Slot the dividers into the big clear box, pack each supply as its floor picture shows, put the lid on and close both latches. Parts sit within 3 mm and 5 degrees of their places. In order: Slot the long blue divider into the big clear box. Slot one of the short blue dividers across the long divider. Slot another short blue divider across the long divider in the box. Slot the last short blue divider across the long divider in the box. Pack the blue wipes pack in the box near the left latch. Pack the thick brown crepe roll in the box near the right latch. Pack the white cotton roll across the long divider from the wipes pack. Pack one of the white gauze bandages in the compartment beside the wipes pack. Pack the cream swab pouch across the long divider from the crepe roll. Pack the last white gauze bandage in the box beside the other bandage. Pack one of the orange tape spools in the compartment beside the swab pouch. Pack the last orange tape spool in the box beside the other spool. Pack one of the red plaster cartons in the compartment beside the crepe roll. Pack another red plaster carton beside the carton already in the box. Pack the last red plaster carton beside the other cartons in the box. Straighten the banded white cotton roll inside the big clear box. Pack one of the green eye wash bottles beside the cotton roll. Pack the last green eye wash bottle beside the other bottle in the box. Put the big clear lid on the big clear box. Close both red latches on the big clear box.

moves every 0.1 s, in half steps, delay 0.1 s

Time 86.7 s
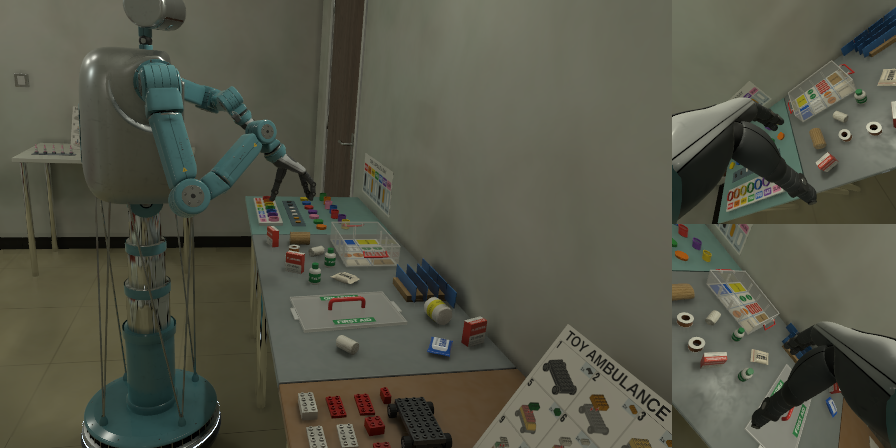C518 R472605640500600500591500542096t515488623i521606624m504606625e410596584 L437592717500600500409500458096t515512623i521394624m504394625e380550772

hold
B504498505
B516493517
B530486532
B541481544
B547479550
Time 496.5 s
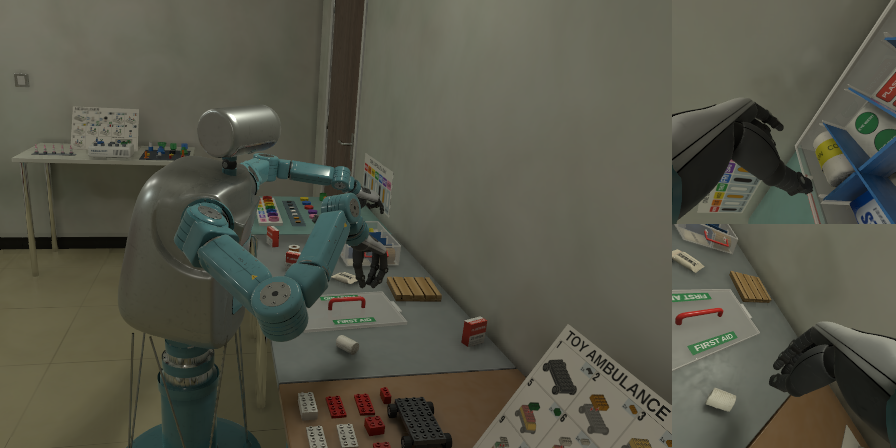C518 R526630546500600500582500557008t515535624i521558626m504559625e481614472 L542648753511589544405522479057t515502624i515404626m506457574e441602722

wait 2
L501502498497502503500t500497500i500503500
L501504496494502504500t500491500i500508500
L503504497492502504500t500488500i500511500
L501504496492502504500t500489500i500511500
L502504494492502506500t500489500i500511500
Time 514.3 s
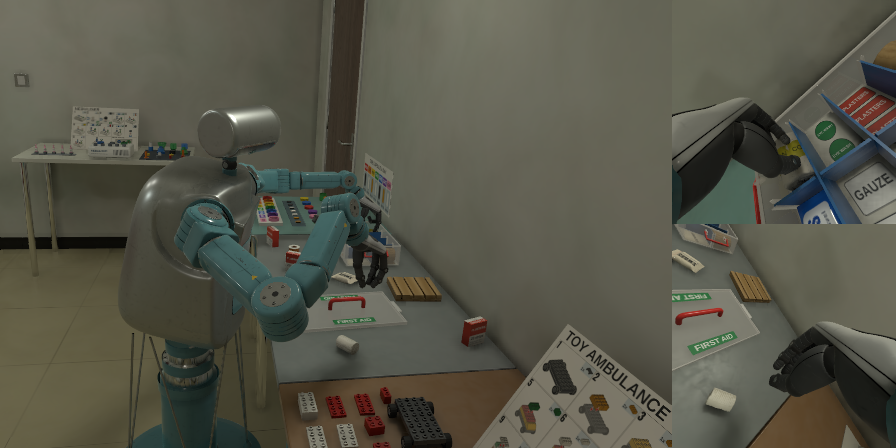C518 R526630546500600500582500557008t515535624i521558626m504559625e481614472 L543662750501600500402501478011t515472624i515434626m506457574e453613719

hold
Li500500499
L494500500
L487500500t499500500
L484502499500502500500i499499500
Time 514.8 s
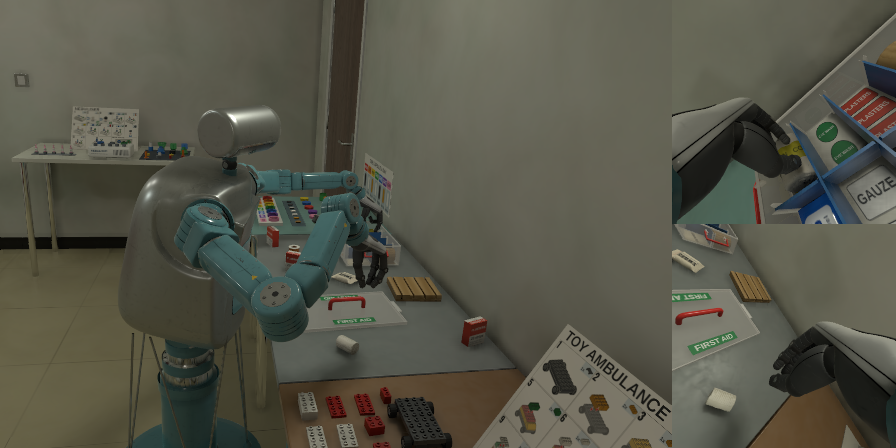C518 R526630546500600500582500557008t515535624i521558626m504559625e481614472 L543662750500600500402500478011t516472624i516435625m506457574e452613719

L484502499
Li499499501
hold
L506502502
L513502504i500501500
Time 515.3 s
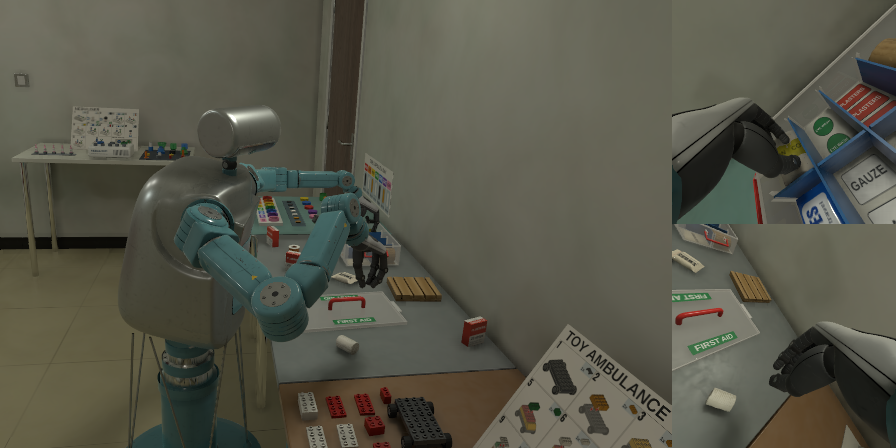C518 R526630546500600500582500557008t515535624i521558626m504559625e481614472 L541662750501600500402501479012t515472624i515433626m506457574e451612720

L517500506
L515500505
Li500501500
hold
L494502500
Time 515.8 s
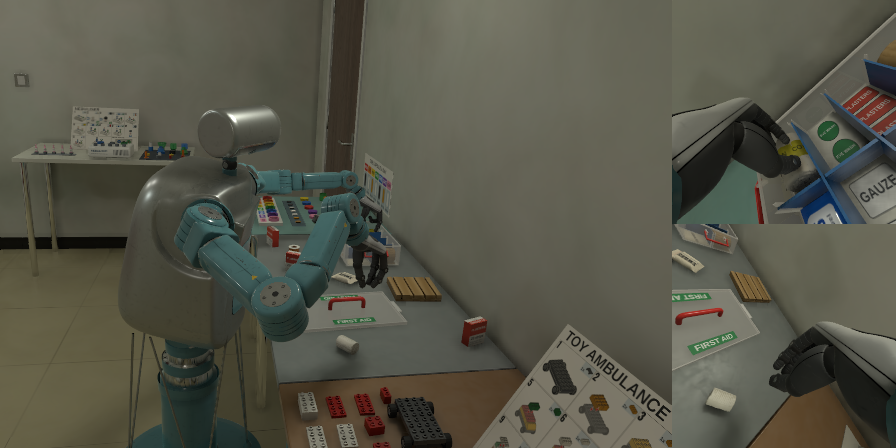C518 R526630546500600500582500557008t515535624i521558626m504559625e481614472 L544662751500600500402500479012t515472624i515434626m506457574e454614718

L488502498
L484502499500502500500
L486500497
L490500499
L498502499
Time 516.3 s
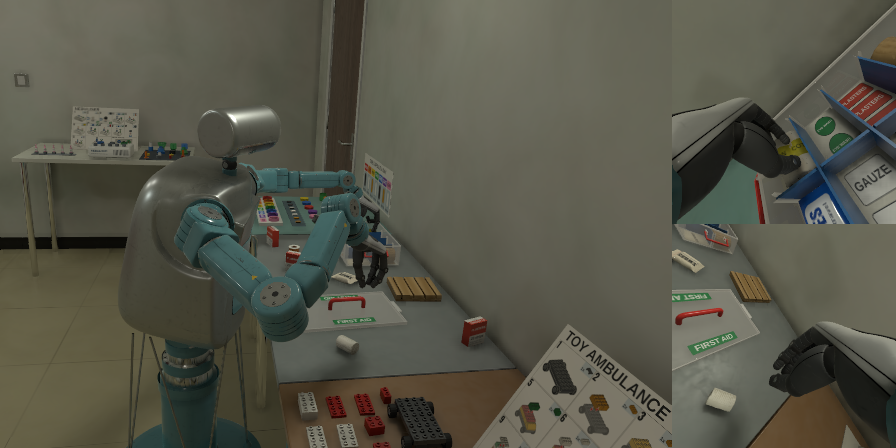C518 R526630546500600500582500557008t515535624i521558626m504559625e481614472 L540662750500600500402500480012t515472624i515434626m506457574e450612720

L509502503
L517502506t501500500i501501499
L513502504
L506500502
L502490501
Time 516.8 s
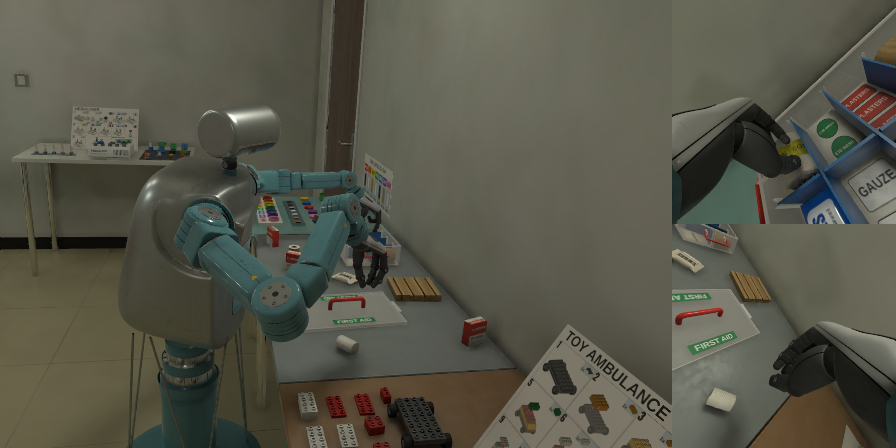C518 R526630546500600500582500557008t515535624i521558626m504559625e481614472 L543662751500600500402500480011t516472624i516435625m506457574e454613718

L500476500i499499500
L500460500t499500500
L500450500i499499501
L500454500
L500464500
